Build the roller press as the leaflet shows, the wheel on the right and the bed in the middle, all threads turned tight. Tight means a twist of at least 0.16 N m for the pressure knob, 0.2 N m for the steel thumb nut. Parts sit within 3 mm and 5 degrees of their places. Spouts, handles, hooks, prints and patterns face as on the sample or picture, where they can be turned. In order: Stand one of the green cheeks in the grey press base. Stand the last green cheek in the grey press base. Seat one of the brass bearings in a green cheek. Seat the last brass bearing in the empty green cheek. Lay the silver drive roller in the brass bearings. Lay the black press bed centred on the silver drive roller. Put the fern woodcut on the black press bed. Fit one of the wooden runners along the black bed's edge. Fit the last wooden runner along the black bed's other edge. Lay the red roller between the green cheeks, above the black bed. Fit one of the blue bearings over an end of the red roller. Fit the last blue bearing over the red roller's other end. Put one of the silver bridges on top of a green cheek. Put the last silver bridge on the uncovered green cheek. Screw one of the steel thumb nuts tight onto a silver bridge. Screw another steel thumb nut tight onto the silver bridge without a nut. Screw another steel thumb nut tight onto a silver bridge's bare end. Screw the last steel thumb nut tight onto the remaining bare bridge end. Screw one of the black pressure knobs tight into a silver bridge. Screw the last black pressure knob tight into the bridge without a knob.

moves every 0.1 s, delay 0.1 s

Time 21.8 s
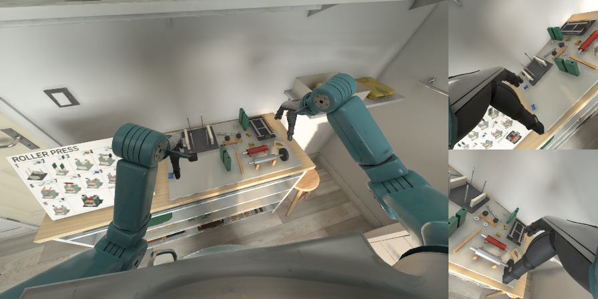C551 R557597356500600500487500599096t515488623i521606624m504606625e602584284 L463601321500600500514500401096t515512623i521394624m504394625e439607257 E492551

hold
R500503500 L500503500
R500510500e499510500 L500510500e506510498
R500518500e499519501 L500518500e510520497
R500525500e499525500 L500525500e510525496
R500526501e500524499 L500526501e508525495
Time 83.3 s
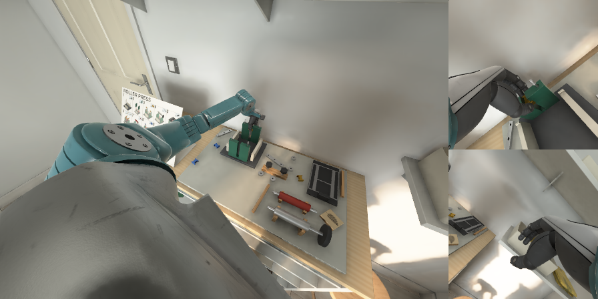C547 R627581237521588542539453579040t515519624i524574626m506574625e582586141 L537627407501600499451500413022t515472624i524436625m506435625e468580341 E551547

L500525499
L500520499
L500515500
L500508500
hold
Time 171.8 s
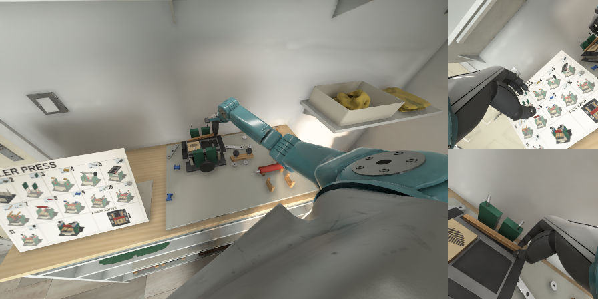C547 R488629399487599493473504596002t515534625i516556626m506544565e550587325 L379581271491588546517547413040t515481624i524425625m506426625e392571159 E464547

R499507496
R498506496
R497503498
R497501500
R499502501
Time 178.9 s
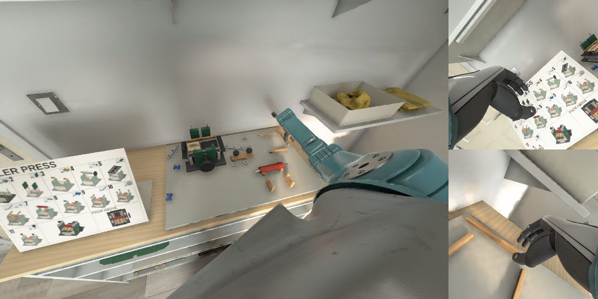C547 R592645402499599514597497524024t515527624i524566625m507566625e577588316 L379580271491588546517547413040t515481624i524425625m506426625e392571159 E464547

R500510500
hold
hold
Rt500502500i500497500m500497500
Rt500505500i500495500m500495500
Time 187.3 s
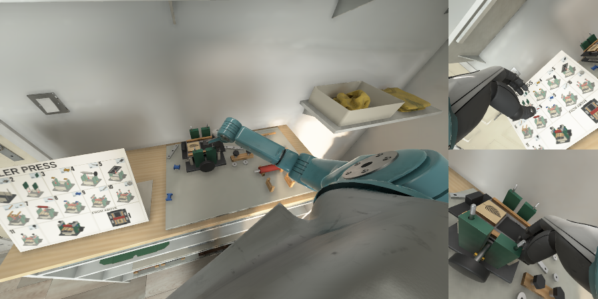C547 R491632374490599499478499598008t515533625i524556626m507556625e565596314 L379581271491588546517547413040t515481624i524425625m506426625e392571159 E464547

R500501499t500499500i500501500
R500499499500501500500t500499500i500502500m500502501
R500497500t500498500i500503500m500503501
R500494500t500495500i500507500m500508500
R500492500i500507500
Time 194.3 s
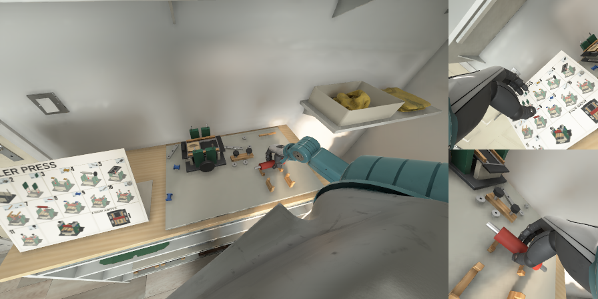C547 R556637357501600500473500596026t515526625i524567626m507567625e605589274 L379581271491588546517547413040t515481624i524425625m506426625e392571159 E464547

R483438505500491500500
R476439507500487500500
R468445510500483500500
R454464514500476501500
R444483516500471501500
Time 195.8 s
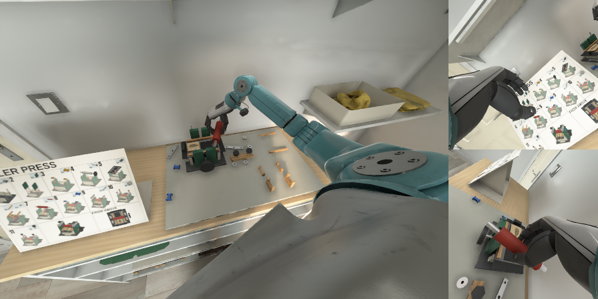C547 R487607377500600499400500501026t515526625i524567626m507567625e559576331 L379581271491588546517547413040t515481624i524425625m506426625e392571159 E464547

R461521511501479501500
R473522508501486501500
R484519505501491500500
R491512504501495500500
R496505502501498500500
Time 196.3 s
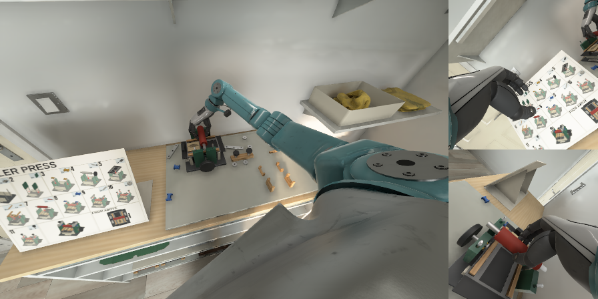C547 R474618381500600499403500476026t515526625i524567626m507568625e539572334 L379581271491588546517547413040t515481624i524425625m506426625e392571159 E464547

hold
hold
hold
hold
hold
R501501500501501500500
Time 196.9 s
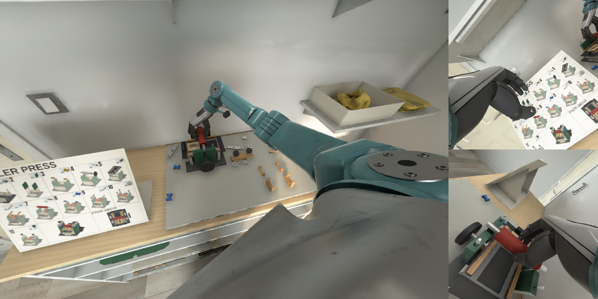C547 R473619381500600500403500476026t515526625i524567626m507568625e537572333 L379581271491588546517547413040t515481624i524425625m506426625e392571159 E464547

R501503500501502500500
R501504500
R501504500
R500504500
R500504500
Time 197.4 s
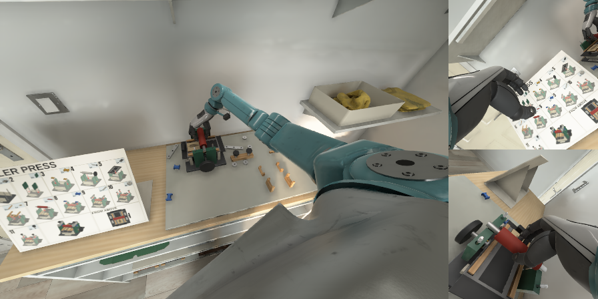C547 R474621381500600500403500477026t515526625i524567626m507568625e538573333 L379581271491588546517547413040t515481624i524425625m506426625e392571159 E464547

R500503500
R500503500
R500504500
R500504499
R500504499
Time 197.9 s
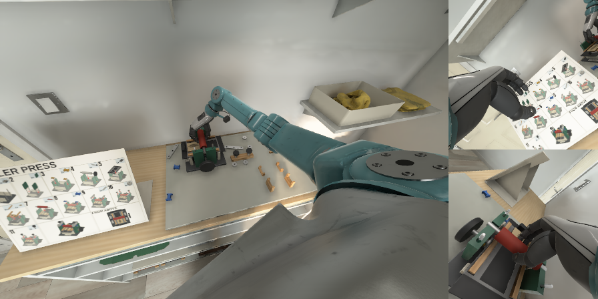C547 R474624381500600500403500477026t515526625i524567626m507568625e537574332 L379581271491588546517547413040t515481624i524425625m506426625e392571159 E464547

R500504500
R500504500
R500503500t504527490
R500504500
R500503500
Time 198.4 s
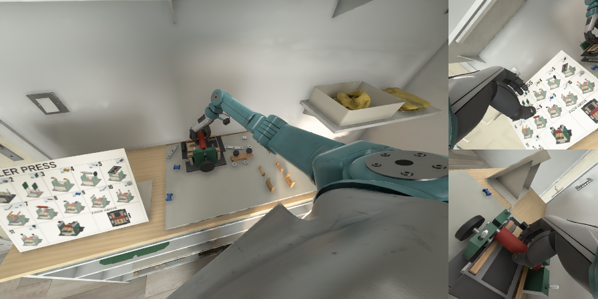C547 R474627381500600500403500477026t515526624i524567626m507568625e537574332 L379581271491588546517547413040t515481624i524425625m506426625e392571159 E464547

R500501500
hold
hold
Rt503524492i498485496m499490497
R500499499500499500500t501511498i499493499m500495499
Rt500499500i500501500m500500499
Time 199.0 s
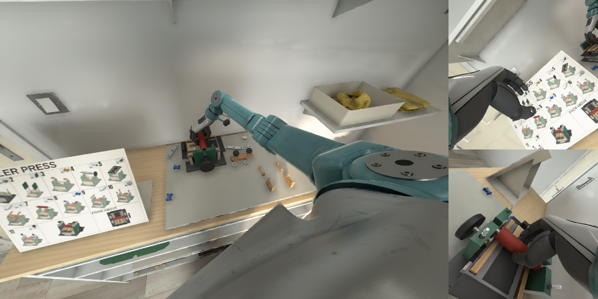C547 R474628381500600501403500477026t515526624i524567626m507568625e536574332 L379581271491588546517547413040t515481624i524425625m506426625e392571159 E464547

R500499500500501500500m500501500
Rt500499500i500502500m500502500
Rt500499500i500502500m500502500
R500499500t500497500i500504500m500504500
R500497500t500494500i500506500m500506500
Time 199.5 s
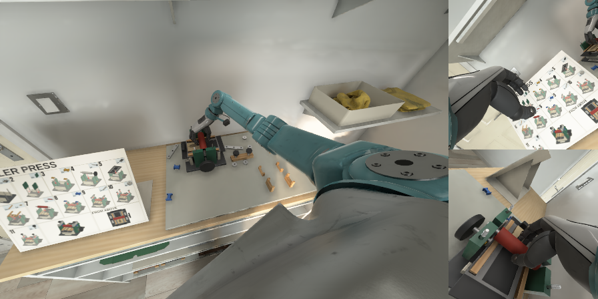C547 R474627381500600501403500478031t515523625i524570626m507570625e536574332 L379581271491588546517547413040t515481624i524425625m506426625e392571159 E464547

R500494500t500495500i499505499m500504500
R501492500t500497500i499502499
R501489500
R500487500
R500489500m499500500
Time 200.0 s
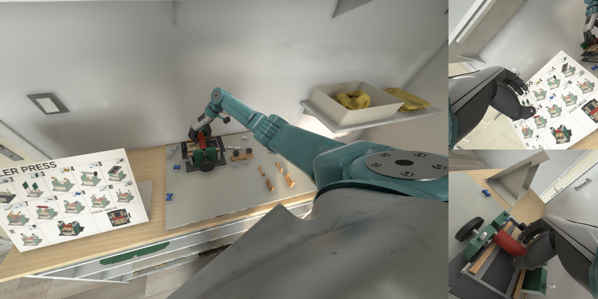C547 R474624381500600501403500478042t515518625i524575625m507575625e537574333 L379581271491588546517547413040t515481624i524425625m506426625e392571159 E464547

R500491500
hold
Rt500501500
hold
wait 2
R495494496501501500500t500501500i500499500m500499500
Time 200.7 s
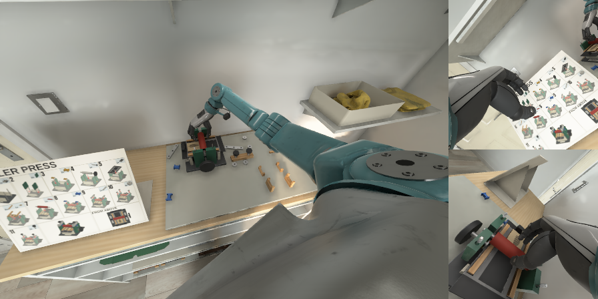C547 R474620381500600501403500478041t515519625i523575625m506575625e538573333 L379581271491588546517547413040t515481624i524425625m506426625e392571159 E464547

R488489492501504500500
R477496484501508500500
R467507477501512501500
R457516470501515501500
R452520467502517500500
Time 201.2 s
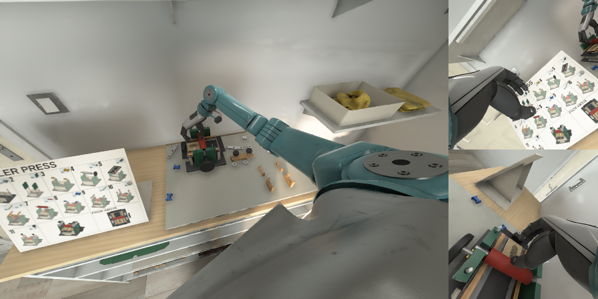C547 R465619375500600502401500488039t515520625i523574625m506574625e538577331 L379581271491588546517547413040t515481624i524425625m506426625e392571159 E464547

R453524468502516500500
R459527471502514501500
R472531480501510501500
R485532490501506501500
R495527496
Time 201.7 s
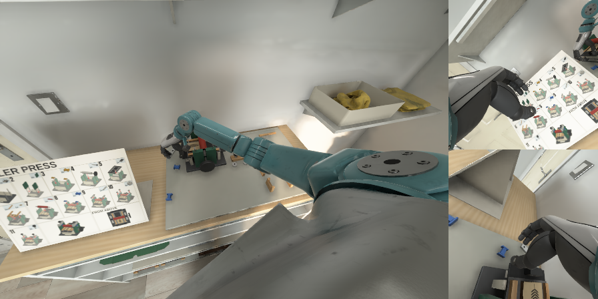C547 R443632361501600505401500514039t515520625i523574625m506574625e529587322 L379581271491588546517547413040t515481624i524425625m506426625e392571159 E464547

R498519499
R500510500500500500500
hold
hold
hold
hold
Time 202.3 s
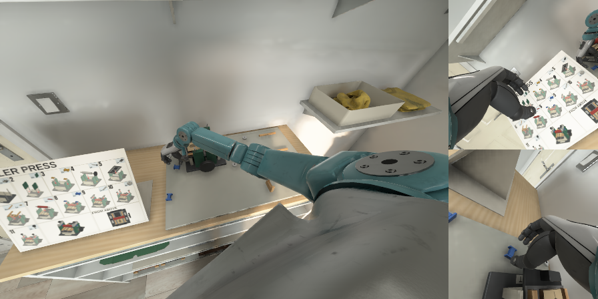C547 R442641360501600505401500517039t515520625i523574625m506574625e527589319 L379581271491588546517547413040t515481624i524425625m506426625e392571159 E464547

R501509501
R501518501500499500500
R501520501
R500516501
R500510500
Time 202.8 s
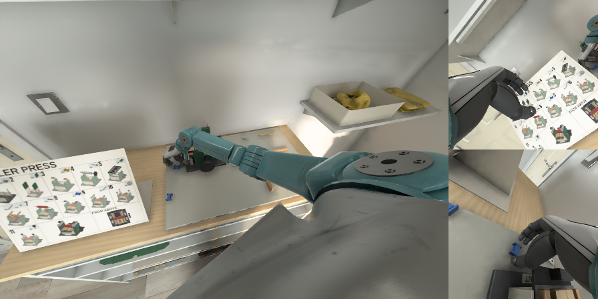C547 R442647360501600505401500516039t515520625i523574625m506574625e526590318 L379581271491588546517547413040t515481624i524425625m506426625e392571159 E464547

hold
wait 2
Rt500506500i500496500m500495500
hold
Rt500505500i500496500m500495500
Rt500505500i500496500m500495500
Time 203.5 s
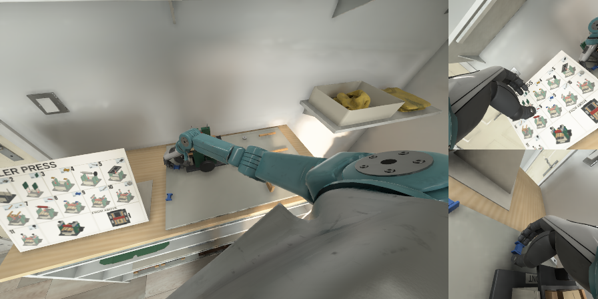C547 R442649360501600505401500516032t515524625i523571625m506570625e525590317 L379581271491588546517547413040t515481624i524425625m506426625e392571159 E464547

Rt500505500i500496500m500495500
Rt500502500i500496500m500498500
Rt500500499i500496500m500500499
Rt500503499i501500500m500498499
Rt500511497i500498499m500495498
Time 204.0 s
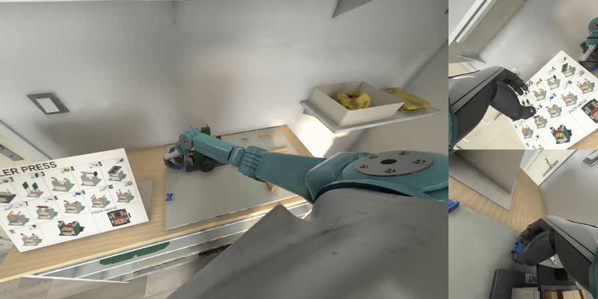C547 R442649360501600505401500516026t515526625i524566625m506567626e525590318 L379581271491588546517547413040t515481624i524425625m506426625e392571159 E464547

Rt501517496i499495499m500492498
Rt502520495i499492498m500490497
Ri499491498
Ri499491497
Rt501518494
